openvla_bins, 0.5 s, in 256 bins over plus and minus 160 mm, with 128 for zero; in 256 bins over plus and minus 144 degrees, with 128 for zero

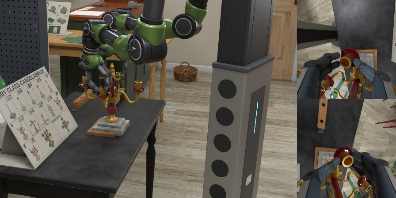R -136 -116 1980, 39 87 29, 92 -40 -2, 29, tips 0 -23 145, 12 23 146, -12 23 146. L -184 -45 1763, 35 92 15, -82 23 52, 30, tips 0 24 145, 12 -23 146, -12 -22 146. Base. Camera 1491, 3 -95 -32

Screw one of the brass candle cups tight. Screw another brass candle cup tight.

130 129 125 130 76 113 74 128 126 129 128 128 128 128 128 128 129 129 125 129 78 109 74 128 128 128 128 128 128 128 128 128 128 128 128
